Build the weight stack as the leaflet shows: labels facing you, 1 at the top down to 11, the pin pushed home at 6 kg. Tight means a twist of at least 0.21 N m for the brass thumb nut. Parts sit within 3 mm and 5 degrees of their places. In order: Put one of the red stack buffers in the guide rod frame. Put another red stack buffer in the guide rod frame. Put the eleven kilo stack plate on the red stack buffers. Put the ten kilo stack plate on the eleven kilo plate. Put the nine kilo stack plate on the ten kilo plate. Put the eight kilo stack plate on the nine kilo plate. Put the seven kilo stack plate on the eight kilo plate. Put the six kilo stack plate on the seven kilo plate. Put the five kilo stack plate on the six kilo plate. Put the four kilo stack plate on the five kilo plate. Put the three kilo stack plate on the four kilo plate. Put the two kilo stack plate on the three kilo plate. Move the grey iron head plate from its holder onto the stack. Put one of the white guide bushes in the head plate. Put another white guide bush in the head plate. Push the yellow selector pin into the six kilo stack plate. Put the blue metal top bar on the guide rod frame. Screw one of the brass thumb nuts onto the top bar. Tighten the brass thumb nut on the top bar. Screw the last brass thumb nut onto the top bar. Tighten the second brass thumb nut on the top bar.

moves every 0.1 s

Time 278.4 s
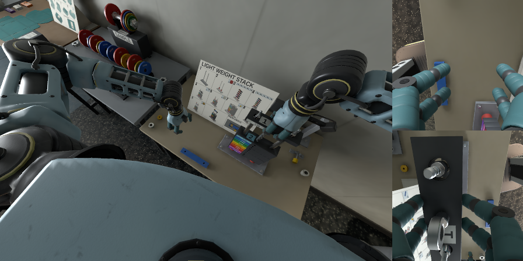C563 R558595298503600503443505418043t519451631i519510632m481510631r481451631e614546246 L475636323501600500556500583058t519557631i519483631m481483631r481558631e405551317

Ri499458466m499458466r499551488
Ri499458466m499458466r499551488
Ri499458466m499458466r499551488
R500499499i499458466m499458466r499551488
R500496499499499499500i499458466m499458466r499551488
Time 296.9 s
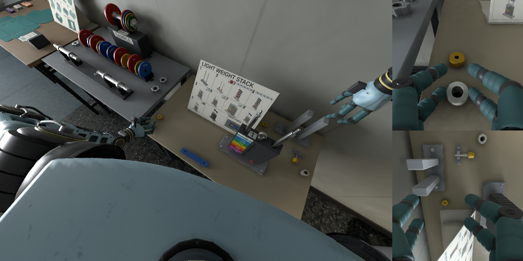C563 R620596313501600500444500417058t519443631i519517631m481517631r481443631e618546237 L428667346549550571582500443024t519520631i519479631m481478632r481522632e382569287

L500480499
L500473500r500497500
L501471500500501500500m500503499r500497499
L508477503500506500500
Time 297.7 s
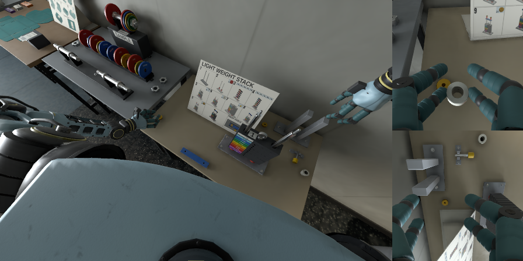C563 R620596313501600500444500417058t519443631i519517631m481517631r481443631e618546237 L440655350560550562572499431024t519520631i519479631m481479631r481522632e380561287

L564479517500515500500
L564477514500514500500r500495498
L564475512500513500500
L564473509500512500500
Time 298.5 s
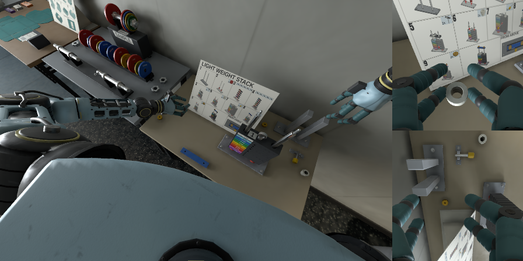C563 R620596313501600500444500417058t519443631i519517631m481517631r481443631e618546237 L482638357575550543550499413024t519520631i519479631m481478631r481521631e387568296

L561464495500511500500
L559462491500511500500m500506499
L557461489500510500500
L556459486500510499500m500506498
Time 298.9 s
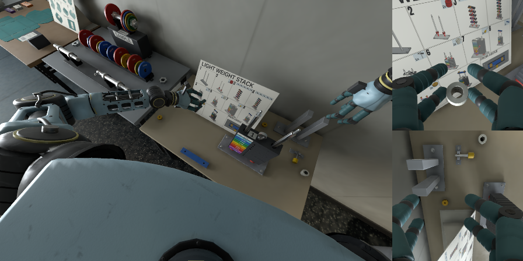C563 R620596313501600500444500417058t519443631i519517631m481517631r481443631e618546236 L502626354580550533539499408024t519520631i519479631m481479632r481521631e393573300

L554458484500510499500
L552456481500510499500
L549455477500510500500r500495499
L547454474500510500500
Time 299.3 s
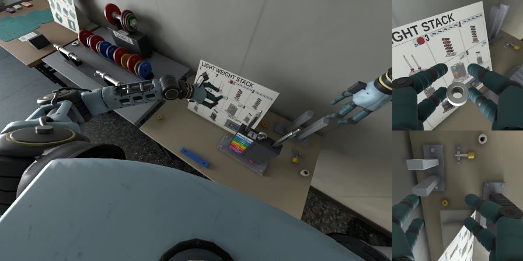C563 R619596313501600500444500417058t519443631i519517631m481517631r481443631e617546236 L519612348583550524528498404024t519520631i519479631m481479631r481521631e401577306

L544453471500510500500
L541452469500511499500r500494499e529497521
L538452465500511499500
L535452463500510500500
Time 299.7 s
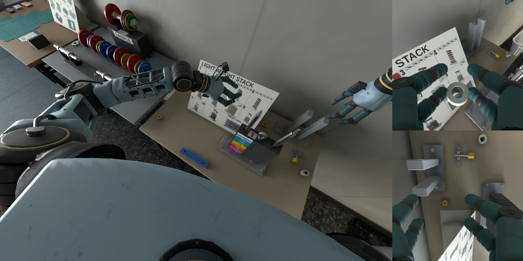C563 R619596313501600500444500417058t519443631i519517631m481517631r481443631e617546236 L533596338586550514517498401024t519520631i519479631m481479631r481521631e410577312

L533452460500510500500
L529452457500510500500m500506498
L526454455499511499500r500493499
L522456453499511499500
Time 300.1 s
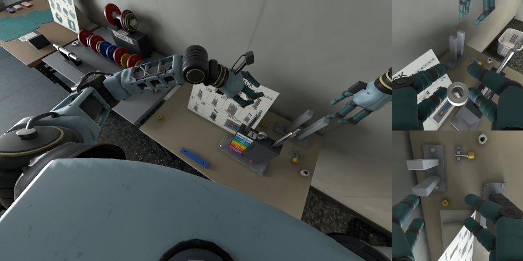C563 R619596313501600500444500417058t519443631i519517631m481517631r481443631e617546236 L543580324586550504505498400024t519520631i519479631m481479631r481521632e420575318

L518461454500511500500r500493498
L512474461500510500500
L507488471500509500500
L502502483r500493498e503499501
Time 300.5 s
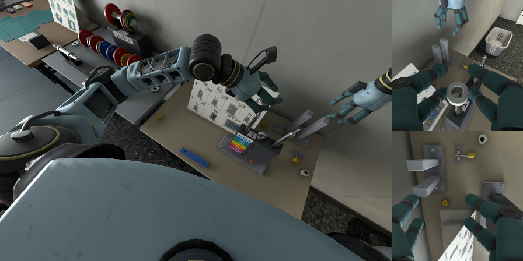C563 R619596313501600500444500417058t519443631i519517631m481517631r481443631e617546236 L547572312586550494494498400024t519520631i519479631m481479631r481521632e428572321

L500510492
L498510497r500493498
hold
hold
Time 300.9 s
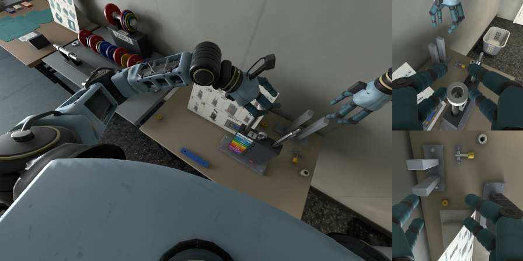C563 R619596313501600500444500417058t519443631i519517631m481517631r481443631e617546236 L547575310586550493493498400024t519520631i519479631m481479631r481521631e428573321

L499500500500501500500m500506499r500493497
hold
hold
Lr500493498
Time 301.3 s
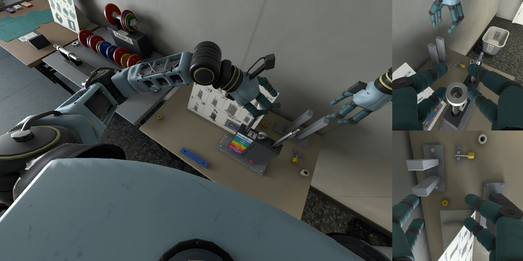C563 R619596313501600500444500417058t519443631i519517631m481517631r481443631e617546236 L547575311586550492492498400024t519520631i519479631m481478631r481520631e428573321

Lm500507498
hold
Lm500508498
L498499499
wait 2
L500503498502500500500m500508498r500493499
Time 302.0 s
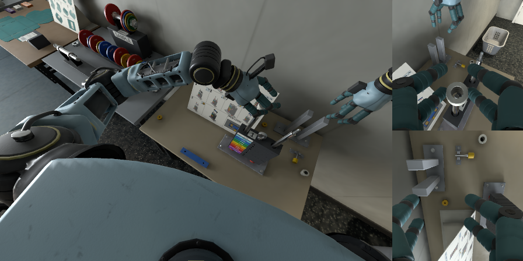C563 R619596313501600500444500417058t519443631i519517631m481517631r481443631e617546236 L547575311586550492492498400024t519520631i519479631m481479631r481521631e428573321

L502506498503500500500
L502512498503500500500
L500516499
L499517499
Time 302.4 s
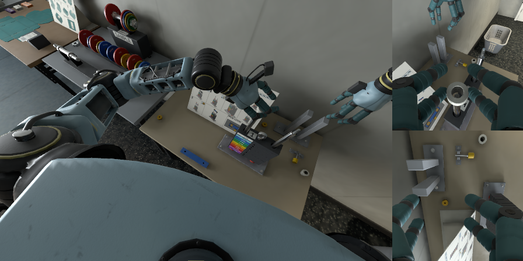C563 R619596313501600500444500417058t519443631i519517631m481517631r481443631e617546236 L548579310586551493492501400024t519520631i519479631m481479631r481521632e428574320

L498516499m500508497
L498513499r500493498
L499511499
L499507499
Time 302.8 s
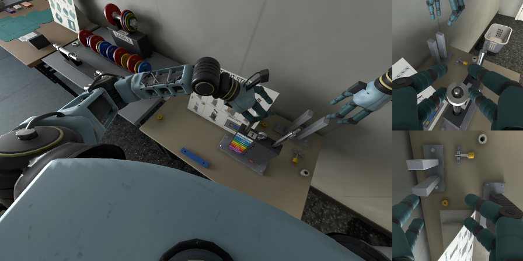C563 R619596313501600500444500417058t519443631i519517631m481517631r481443631e617546236 L548584310586551493492501400024t519520631i519479631m481480631r481521632e427576319

Lr500492497
Lm500508498
hold
hold
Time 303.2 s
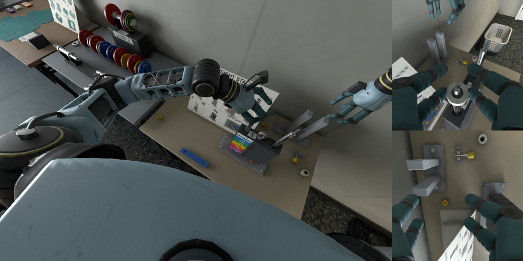C563 R619596313501600500444500417058t519443631i519517631m481517631r481443631e617546236 L548584310586551493492501400024t519520631i519479631m481479631r481521631e427577319

Lm500508498
L499505499
L499514499
L498529499
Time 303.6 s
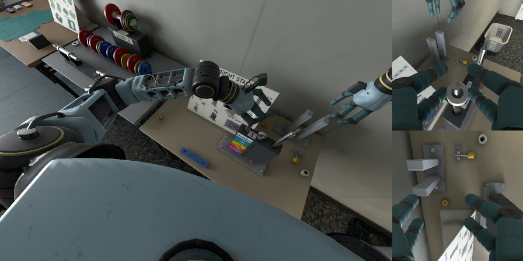C563 R619596313501600500444500417058t519443631i519517631m481517631r481443631e617546236 L548587310586551493492501400024t519520631i519479631m481479631r481521631e427577318

L498544499
L498554499
L498556499e495517488
L498549499
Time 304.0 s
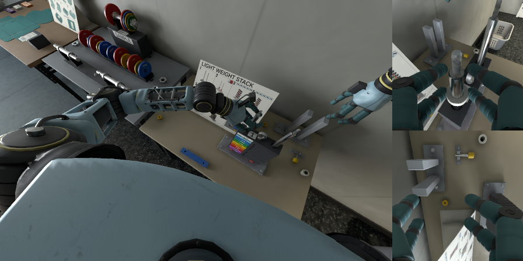C563 R619596313501600500444500417058t519443631i519517631m481517631r481443631e617546236 L548604310586550493492500400024t519520631i519479631m481479631r481521631e425583314

L498538499
L499525500m500509498
L499514500
L499506501
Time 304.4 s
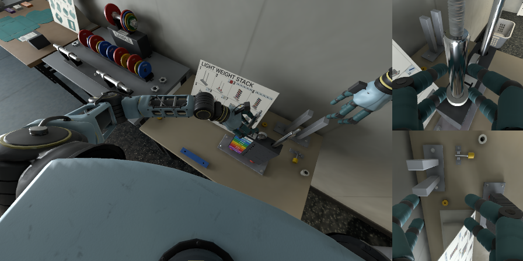C563 R619596313501600500444500417058t519443631i519517631m481517631r481443631e617546236 L548612310586550493492501400024t519520631i519479631m481479631r481521631e424586312

Lr500492498
L498501500
L497500499
hold
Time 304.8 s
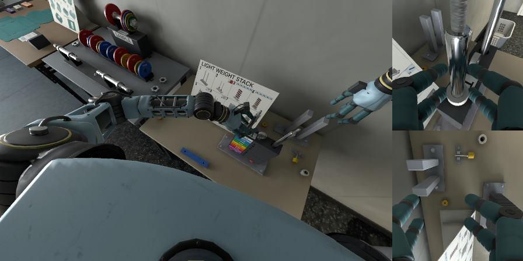C563 R619596313501600500444500417058t519443631i519517631m481517631r481443631e617546237 L548613311586551493492501400024t519520631i519479631m481479631r481521631e424586312

L497500498
L497501497
L498501497
L499501497
L500501497m500510497
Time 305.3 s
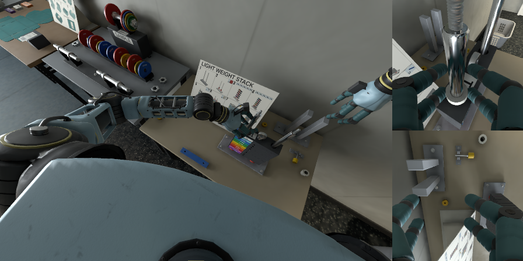C563 R619596313501600500444500417058t519443631i519517631m481517631r481443631e617546236 L548613310586550494492501400024t519520631i519479631m481478632r481520631e424587312

Lr500493499
L500501498
L500501499
L500501500m500511496
